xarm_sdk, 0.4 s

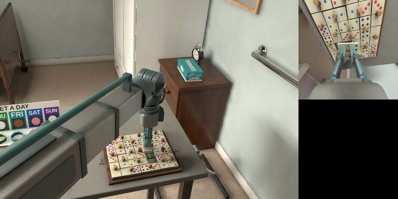R 251 -630 877, 0 0 -100, 80 -60 0, 11. Base. Camera -230 -140 1485, 59 -60 -54, -69 -72 4
arm.set_servo_cartesian([251.1, -630.5, 876.8, 179.9, -0.3, 52.9])
arm.set_gripper_position(94)
base.move(0.0, 0.0, 0.0)

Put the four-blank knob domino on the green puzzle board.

arm.set_servo_cartesian([229.2, -629.7, 856.5, 180.0, -0.2, 61.2])
arm.set_gripper_position(60)
base.move(0.1, 0.1, 0.0)
